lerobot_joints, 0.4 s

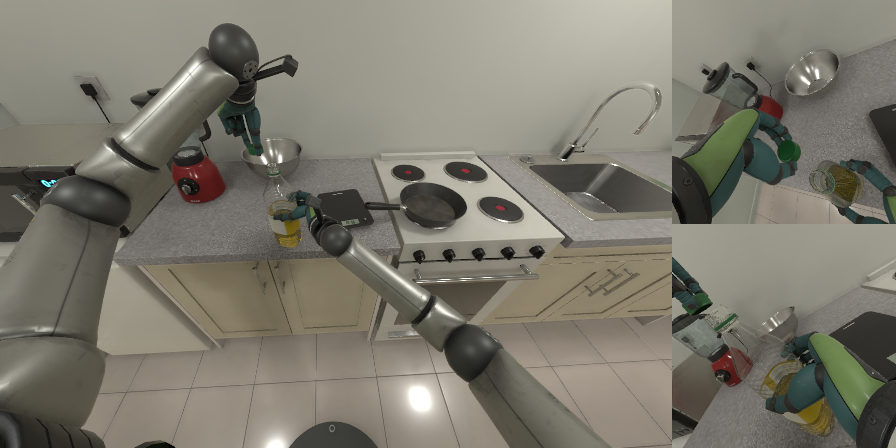R joints 49 -3 -62 79 3 -30 113, 592 278 142, 11 95 -28, 99 -8 10, 66, tips 14 4 125, 21 85 126, 4 84 125, -13 82 121, -27 83 109. L joints 87 44 -56 90 46 -115 70, 613 341 306, 1 -1 -100, -69 -72 0, 29, tips 15 -23 124, 24 -66 126, 6 -66 125, -10 -43 56, -22 -42 51. Camera 131 19 547, 71 17 -68, 23 -97 0
{"right_j1.pos": 48.5, "right_j2.pos": -2.9, "right_j3.pos": -62.2, "right_j4.pos": 78.7, "right_j5.pos": 3.0, "right_j6.pos": -29.7, "right_j7.pos": 113.4, "right_grip.pos": 69, "right_thumb_x.pos": 14.3, "right_thumb_y.pos": 3.5, "right_thumb_z.pos": 124.9, "right_index_x.pos": 21.0, "right_index_y.pos": 85.3, "right_index_z.pos": 125.5, "right_middle_x.pos": 4.0, "right_middle_y.pos": 84.1, "right_middle_z.pos": 125.4, "right_ring_x.pos": -12.8, "right_ring_y.pos": 81.6, "right_ring_z.pos": 121.3, "right_little_x.pos": -27.3, "right_little_y.pos": 83.4, "right_little_z.pos": 109.2, "left_j1.pos": 87.0, "left_j2.pos": 44.3, "left_j3.pos": -56.0, "left_j4.pos": 89.5, "left_j5.pos": 45.9, "left_j6.pos": -114.6, "left_j7.pos": 69.9, "left_grip.pos": 30, "left_thumb_x.pos": 14.6, "left_thumb_y.pos": -22.6, "left_thumb_z.pos": 124.5, "left_index_x.pos": 23.8, "left_index_y.pos": -66.4, "left_index_z.pos": 125.8, "left_middle_x.pos": 5.8, "left_middle_y.pos": -66.1, "left_middle_z.pos": 125.0, "left_ring_x.pos": -10.1, "left_ring_y.pos": -42.7, "left_ring_z.pos": 55.9, "left_little_x.pos": -21.8, "left_little_y.pos": -41.6, "left_little_z.pos": 51.2}

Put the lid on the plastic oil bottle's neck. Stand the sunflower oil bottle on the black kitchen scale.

{"right_j1.pos": 48.6, "right_j2.pos": -2.9, "right_j3.pos": -62.2, "right_j4.pos": 78.8, "right_j5.pos": 3.1, "right_j6.pos": -29.8, "right_j7.pos": 113.4, "right_grip.pos": 54, "right_thumb_x.pos": 16.7, "right_thumb_y.pos": 21.7, "right_thumb_z.pos": 124.8, "right_index_x.pos": 21.1, "right_index_y.pos": 74.6, "right_index_z.pos": 125.1, "right_middle_x.pos": 4.1, "right_middle_y.pos": 80.2, "right_middle_z.pos": 124.9, "right_ring_x.pos": -12.6, "right_ring_y.pos": 78.9, "right_ring_z.pos": 121.3, "right_little_x.pos": -27.3, "right_little_y.pos": 83.1, "right_little_z.pos": 109.2, "left_j1.pos": 103.0, "left_j2.pos": 42.7, "left_j3.pos": -80.7, "left_j4.pos": 91.1, "left_j5.pos": 61.5, "left_j6.pos": -115.0, "left_j7.pos": 93.9, "left_grip.pos": 14, "left_thumb_x.pos": 16.7, "left_thumb_y.pos": -43.0, "left_thumb_z.pos": 119.5, "left_index_x.pos": 22.3, "left_index_y.pos": -56.0, "left_index_z.pos": 122.8, "left_middle_x.pos": 5.9, "left_middle_y.pos": -58.1, "left_middle_z.pos": 121.9, "left_ring_x.pos": -10.1, "left_ring_y.pos": -42.4, "left_ring_z.pos": 56.0, "left_little_x.pos": -21.3, "left_little_y.pos": -41.4, "left_little_z.pos": 51.4}
